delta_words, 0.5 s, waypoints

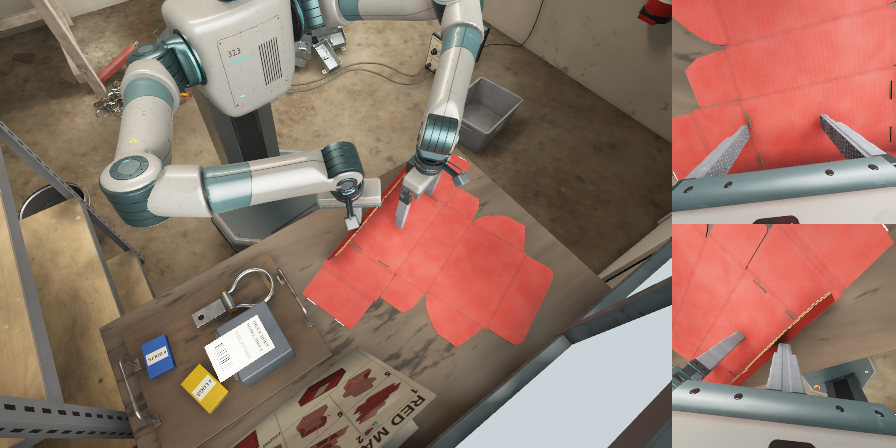R 53 744 464, 16 97 19, -99 16 5, 0. L 212 796 531, 0 100 0, -65 0 -76, 127. Base. Camera 811, 0 86 51, 100 0 0

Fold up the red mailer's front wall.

R left 6 down 4 near 4 tipnear 6 ccw 15 tipright 3 open 1 L right 1 down 11 away 2 tipaway 0 open 1 B500500500
